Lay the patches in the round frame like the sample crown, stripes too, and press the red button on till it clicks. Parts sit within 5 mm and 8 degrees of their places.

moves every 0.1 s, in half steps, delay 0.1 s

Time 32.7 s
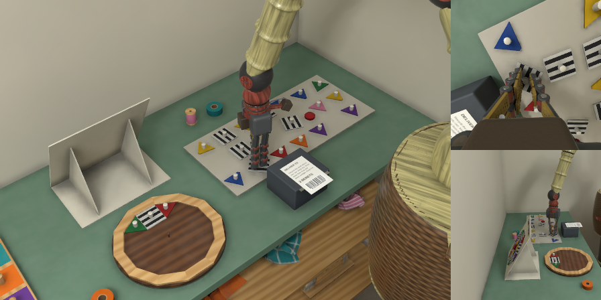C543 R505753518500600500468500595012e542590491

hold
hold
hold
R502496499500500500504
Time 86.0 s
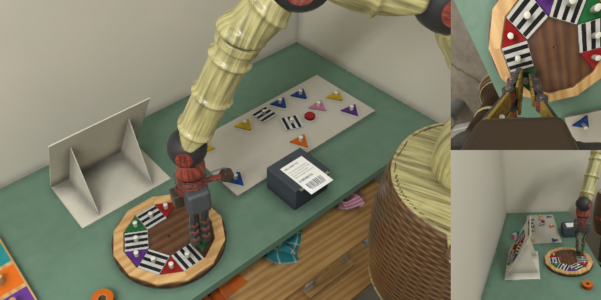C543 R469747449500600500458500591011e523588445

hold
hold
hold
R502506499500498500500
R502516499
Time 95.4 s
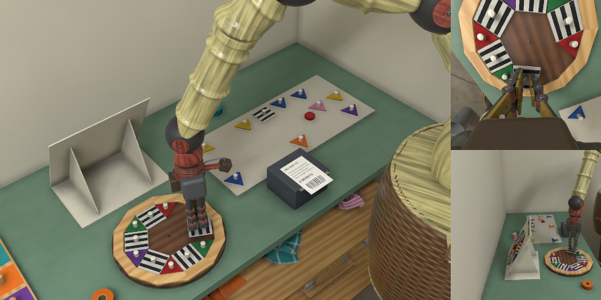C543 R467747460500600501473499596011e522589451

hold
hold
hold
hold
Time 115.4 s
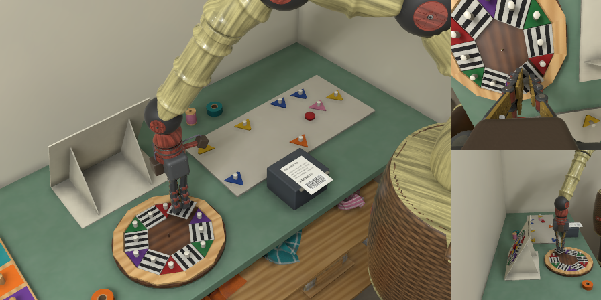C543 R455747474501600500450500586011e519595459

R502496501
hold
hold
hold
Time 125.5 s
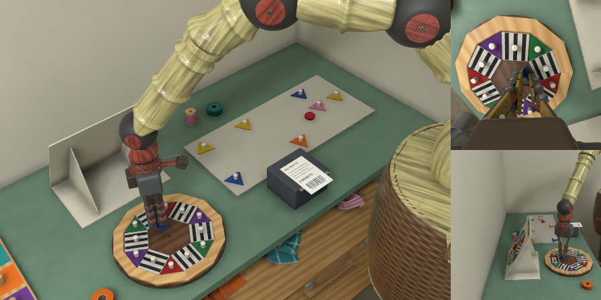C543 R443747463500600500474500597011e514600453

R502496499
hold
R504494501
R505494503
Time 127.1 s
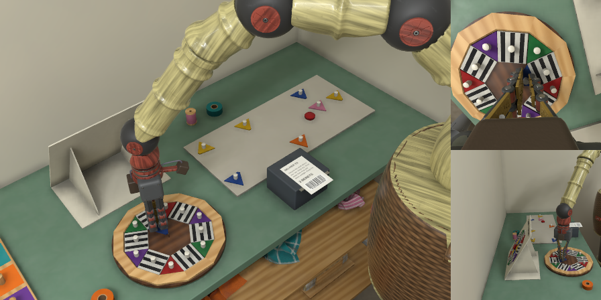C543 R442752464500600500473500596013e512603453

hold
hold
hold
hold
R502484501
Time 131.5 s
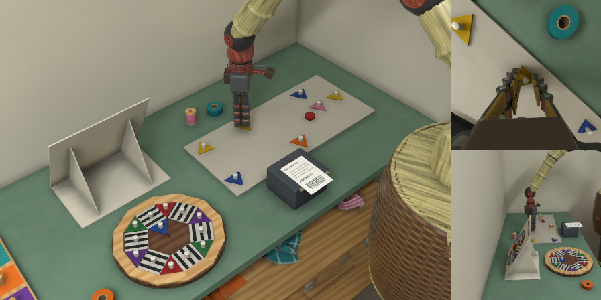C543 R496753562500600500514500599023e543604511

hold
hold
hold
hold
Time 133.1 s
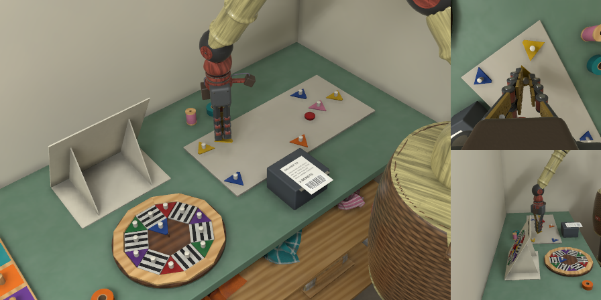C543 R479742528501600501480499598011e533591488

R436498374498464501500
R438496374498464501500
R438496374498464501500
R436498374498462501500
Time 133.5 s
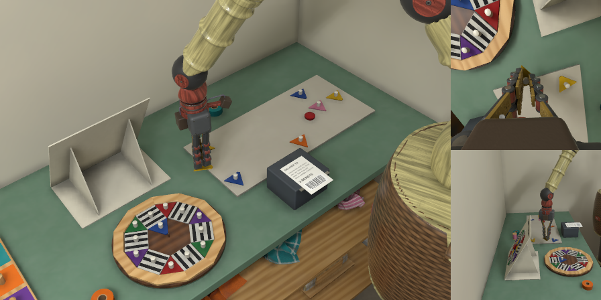C543 R463742498501600501452499588011e525591472

R436500374498464501500
R436504376497464503500
R439510378497464503500
R441514387499466502500
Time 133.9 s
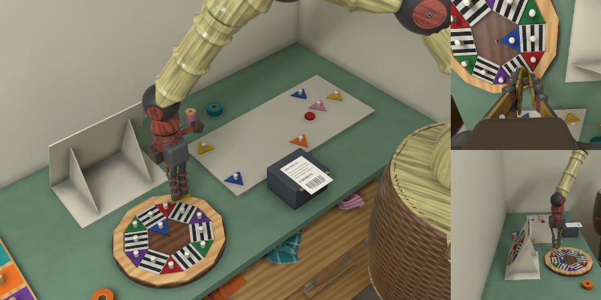C543 R449743471501600501431500572011e517595457

R449516400498470501500
R465512431498480501500
R482506461499488502500
R495500487
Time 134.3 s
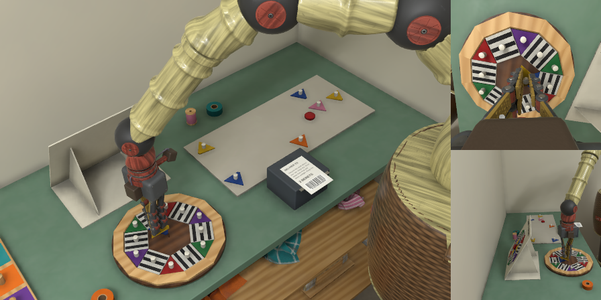C543 R441747456501600501421500561011e513600448

R501498498
R502496499
hold
R502498499
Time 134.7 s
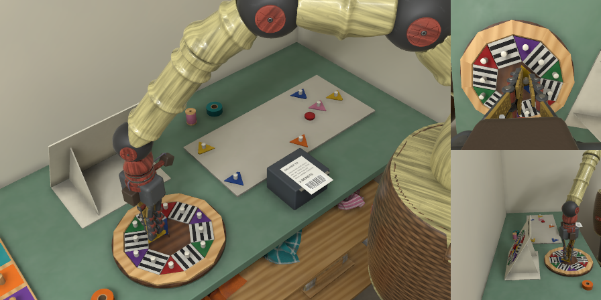C543 R441747455500600500420500560011e513600448

R502506499
R502514501
R504518501
R502518501
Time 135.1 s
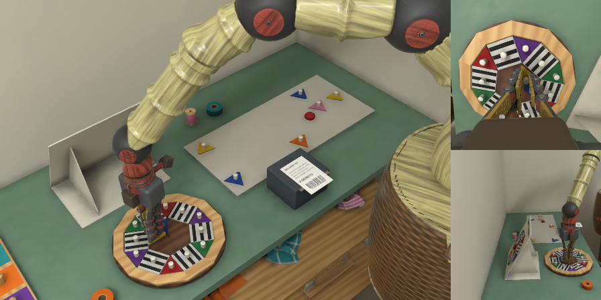C543 R441750455500600500420500560011e512603448

R501510502
R499502502500500500513
hold
R502498499
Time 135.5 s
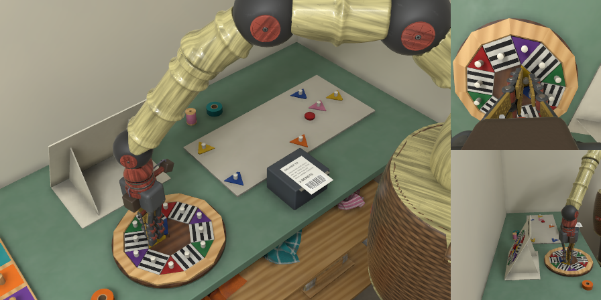C543 R440752455500600500420500560011e511604448

hold
hold
hold
hold
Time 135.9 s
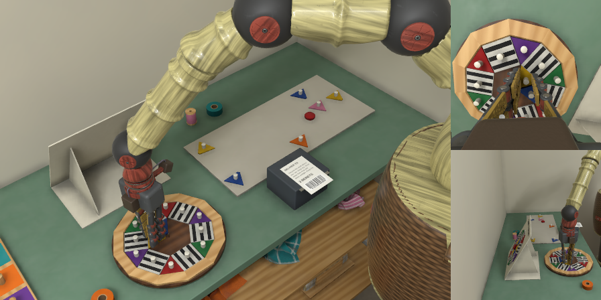C543 R440752455500600500420500560024e511605448

hold
hold
hold
R505494503
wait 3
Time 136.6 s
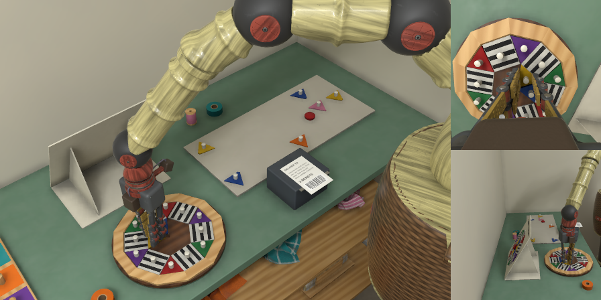C543 R440752455500600500420500560024e511604448

R502486501
R504474501
R511460510
R524456519500502500500
R544460542500506500500
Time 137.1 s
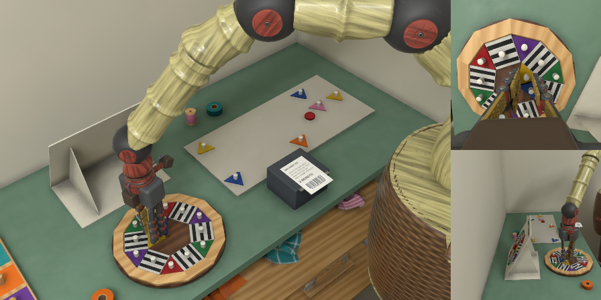C543 R442746457500600500420500560024e514599449

R567468565500510500500
R584480583500514500500
R592490592500514500500
R595498593499514498500
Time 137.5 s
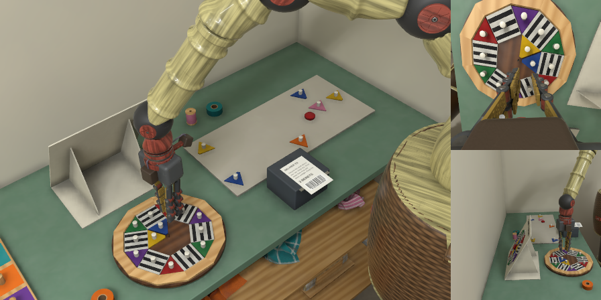C543 R458742473499600500426499567024e522589458

R595500593499514498500
R597506592501514498500
R595510593502516499500
R588514584502514499500
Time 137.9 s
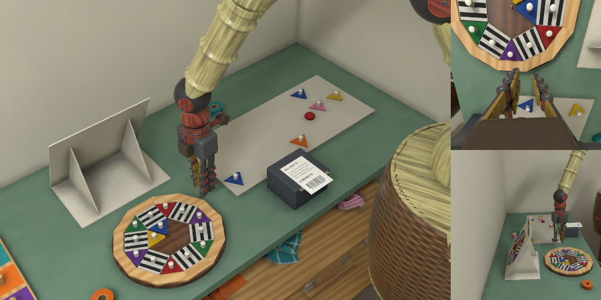C543 R477743493500600500433500575024e530586471

R578516575502512499500
R555512552501508498500
R533506531
R514502513502502499500
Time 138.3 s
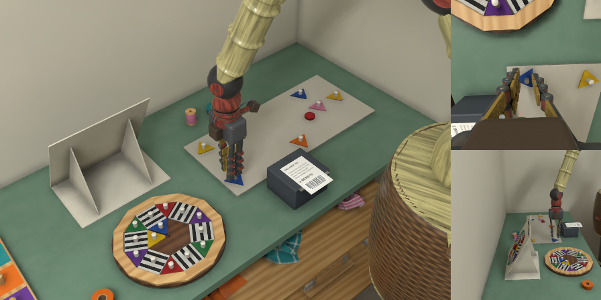C543 R489746504500600500438500579024e535586479

hold
hold
hold
R501504502
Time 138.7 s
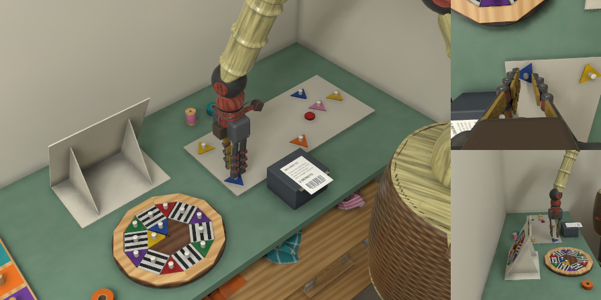C543 R489747505500600500439500579024e535586479

R501516502
R502524499
R502526499500500500483
R504518499
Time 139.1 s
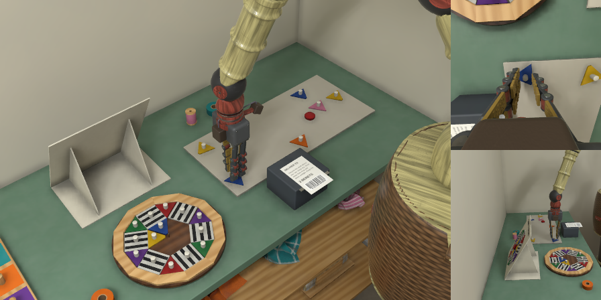C543 R489751505500600500439500579024e533590480

R504508499
hold
hold
hold
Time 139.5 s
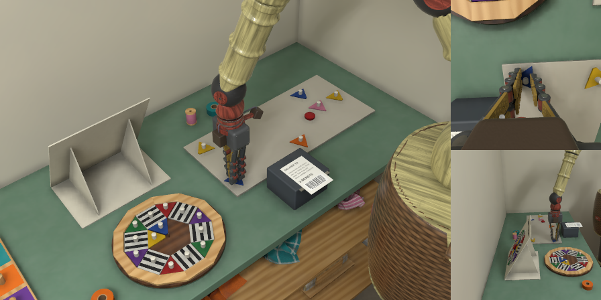C543 R489753505500600500439500579011e533591481

R502498501
hold
hold
R502484499
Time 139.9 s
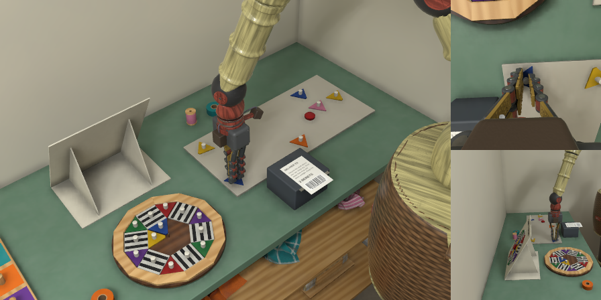C543 R489753505500600500439500579011e532591481

R501472498
R494458491
R486454479
R465456453
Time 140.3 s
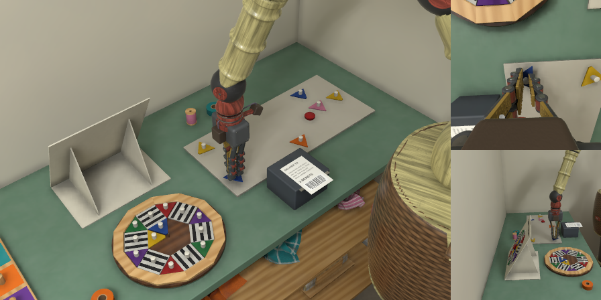C543 R488747504500600501439499579011e534586478

R446466429
R429480409500502500500
R422492399498504501500
R421498395
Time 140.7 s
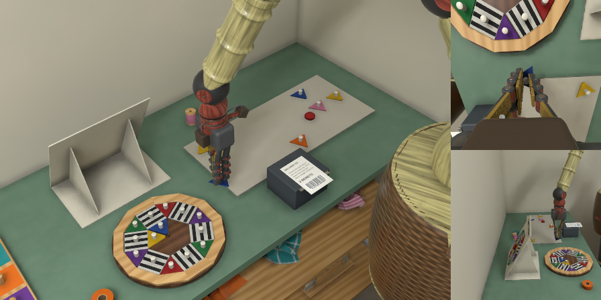C543 R476742488500600501439499580011e528585465

R419498395
R419502395499502502500
R421510397499504502500
R428514405
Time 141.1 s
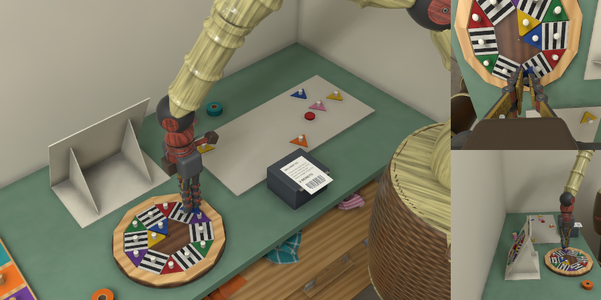C543 R458743466501600501441499581011e520591452

R437516417
R456512441
R477506467
R493500489498502501500
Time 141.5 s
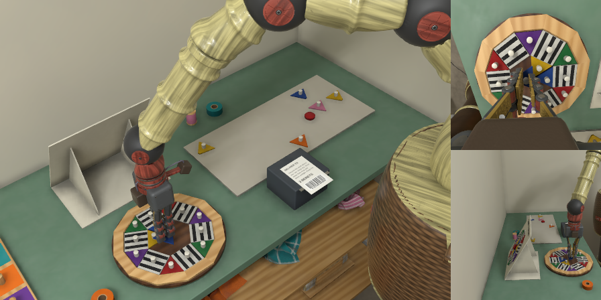C543 R446746450500600501442499581011e515597444

R499496498
Re486504504
hold
hold
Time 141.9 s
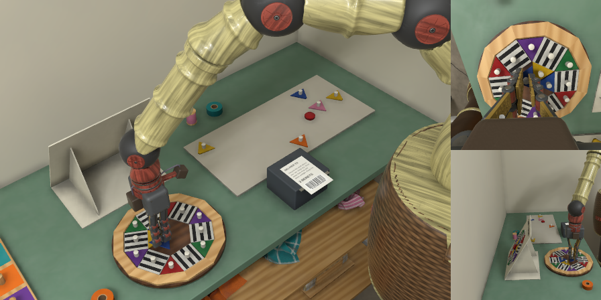C543 R445746449500600500442500582011e514597444

R502504499500498500500
R502510499
R502518499
R502516499
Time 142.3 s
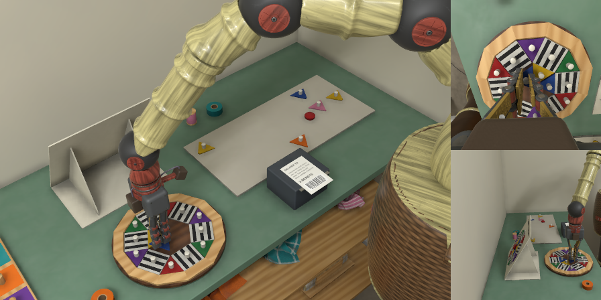C543 R445749449501600500441500581011e513599444

R502510499
R499502498499500502513
hold
hold
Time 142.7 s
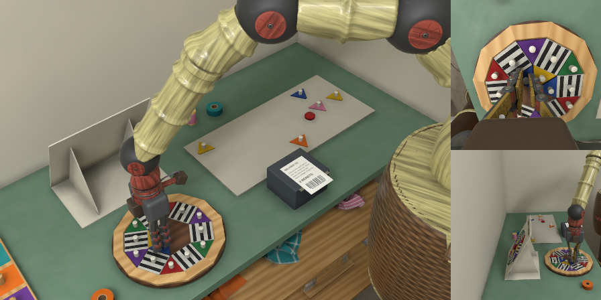C543 R445751449500600500441500581011e512601444

hold
hold
hold
hold
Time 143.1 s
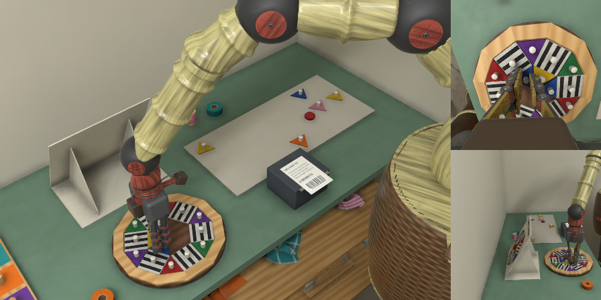C543 R445751449500600500442500581022e512601444

hold
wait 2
R502486499
R504476501
R509464512
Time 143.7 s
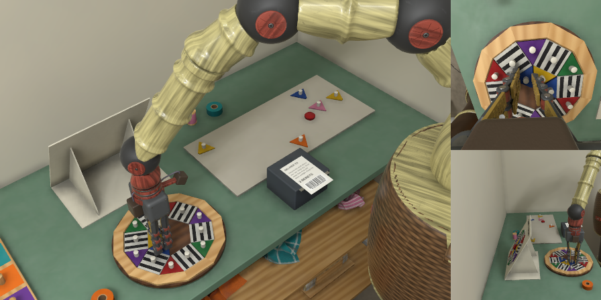C543 R445750449500600500442500581024e513599444

R518462528
R528462561
R542470590
R551482617
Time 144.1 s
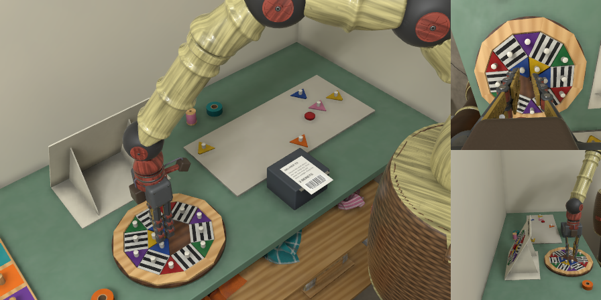C543 R449743457500600500441500581024e518592451

R553492631
R550498636
R544498637
R539498639502502499500
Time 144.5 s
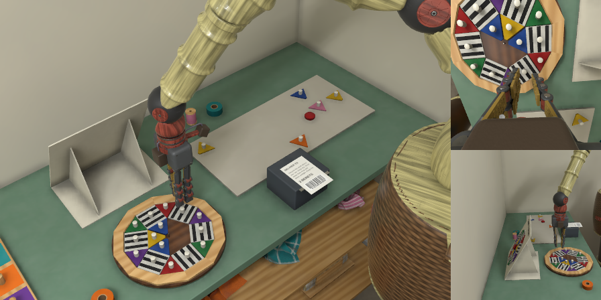C543 R459742484499600499441501581024e523591467

R533498640
R527502644
R523508643
R518516632
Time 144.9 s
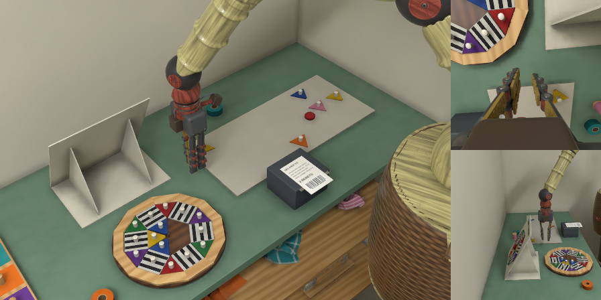C543 R465743514500600499442501582024e527595484

R514516614
R509512580
R504506547
R501500518
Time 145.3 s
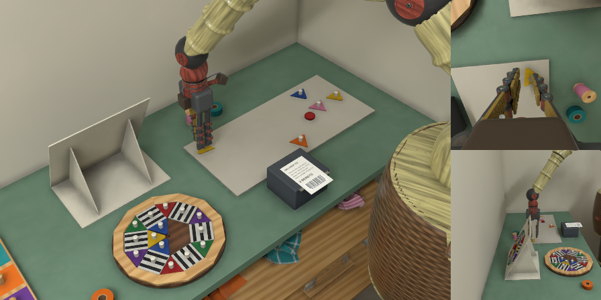C543 R467746535500600499442501582024e529602494

hold
hold
R502498499502502499500
hold
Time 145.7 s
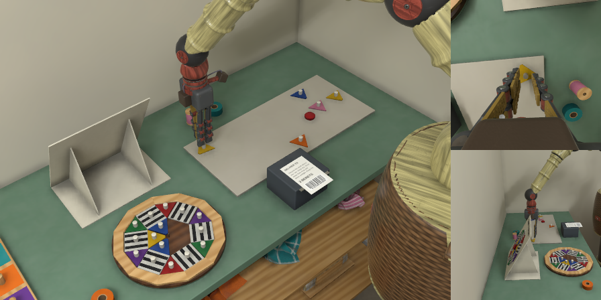C543 R467746537500600500443500582024e529602494

R502498499500500500500
hold
hold
R502504499
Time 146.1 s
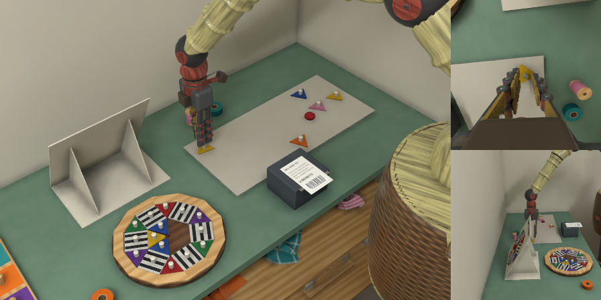C543 R467747537500600500443500582024e528602494

R502516499
R504526499
R504526499500500500483
R502516499
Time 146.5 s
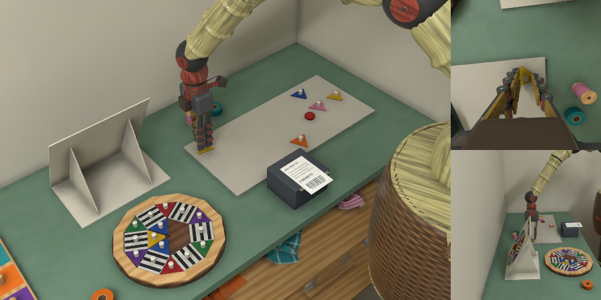C543 R467752536500600500443500582024e527606495

R502508499
hold
hold
hold
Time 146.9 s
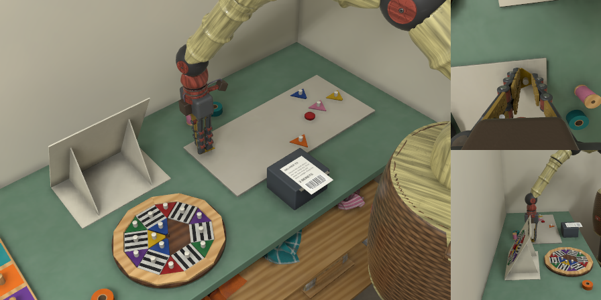C543 R467753536500600500443500582012e527607495

hold
hold
hold
R504484501
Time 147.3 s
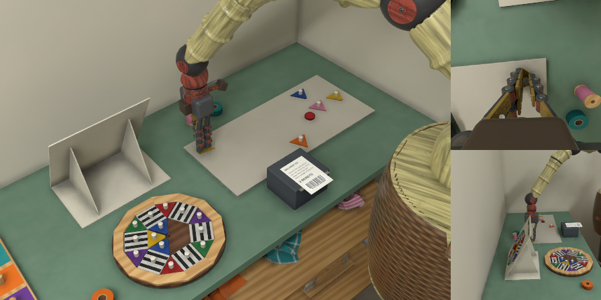C543 R467753536500600500443500582011e527607495

R504470499500502500504
R504458491500506500500
R506454474500516500500
R505456447500534500500
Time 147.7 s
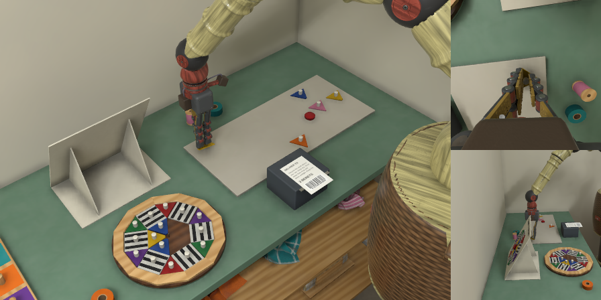C543 R467746534500600500447500585011e528601493

R504464420500550500500
R503480400500564500500
R500490388498572501500
R497498385498574501500
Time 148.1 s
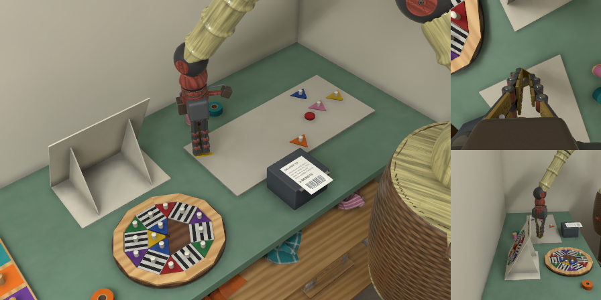C543 R467742515500600501488499599011e528592482

R495498386498574499500
R491498387498576499500
R487496388498576501500
R483498387499576502500
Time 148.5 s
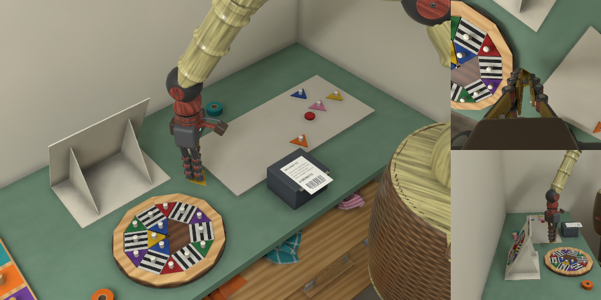C543 R465742491501600501541499591011e525589468

R479498388498576501500
R475504389498576501500
R470510392498574501500
R470516400498570501500
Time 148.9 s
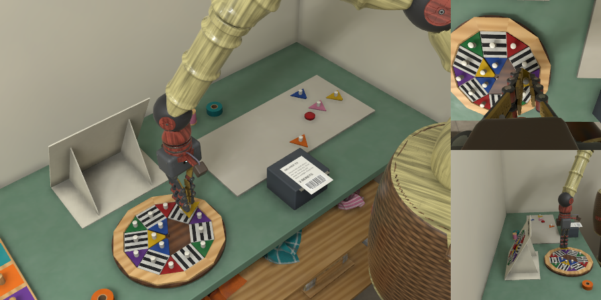C543 R458744464501600501586499551011e521590455

R473516414499560502500
R480512441499542502500
R491506467499526502500
R497500488
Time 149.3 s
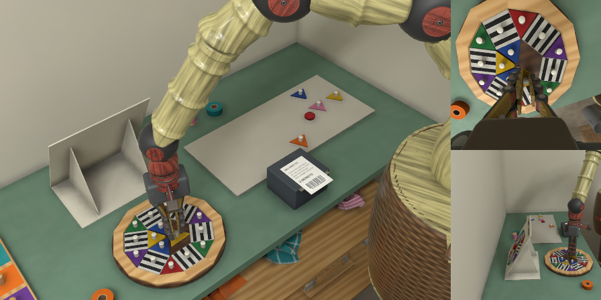C543 R454747453500600501596499527011e517593447

R501496498498504501500
hold
hold
R502506499
